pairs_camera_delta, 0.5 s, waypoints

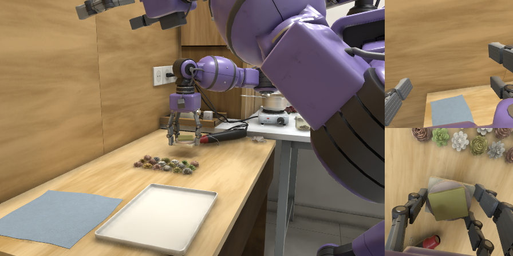R -24 40 1167, 0 97 23, -93 -8 36, 75. L -160 -213 605, -87 12 47, 42 -33 85, 128. Camera 364, 0 -97 -23

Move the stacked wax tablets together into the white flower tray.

R: position x=-11 y=+32 z=-179 rotation rx=-0.2 ry=+0.0 rz=+0.0 grip=-8 | L: position x=+0 y=+0 z=+0
